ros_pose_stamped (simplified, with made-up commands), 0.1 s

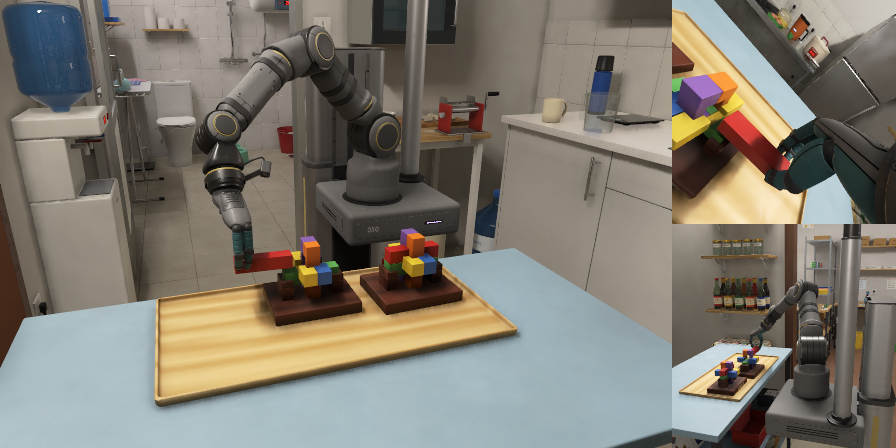R 420 -373 925, 0 0 -100, 100 0 0, 19, tips 13 22 104, 18 53 105, 3 53 106. Base. Camera 1185 -461 1274, -89 29 -35, 31 95 0
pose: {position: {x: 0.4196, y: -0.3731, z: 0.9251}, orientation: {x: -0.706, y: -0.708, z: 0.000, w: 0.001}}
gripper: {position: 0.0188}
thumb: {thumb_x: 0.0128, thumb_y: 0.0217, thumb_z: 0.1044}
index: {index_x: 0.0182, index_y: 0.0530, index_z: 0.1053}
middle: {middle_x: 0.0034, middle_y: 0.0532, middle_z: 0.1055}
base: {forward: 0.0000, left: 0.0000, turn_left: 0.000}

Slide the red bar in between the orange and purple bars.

pose: {position: {x: 0.4202, y: -0.3702, z: 0.9199}, orientation: {x: -0.706, y: -0.708, z: -0.004, w: 0.004}}
gripper: {position: 0.0042}
thumb: {thumb_x: 0.0137, thumb_y: 0.0353, thumb_z: 0.1007}
index: {index_x: 0.0176, index_y: 0.0442, index_z: 0.1024}
middle: {middle_x: 0.0039, middle_y: 0.0476, middle_z: 0.1035}
base: {forward: -0.0002, left: 0.0000, turn_left: 0.000}
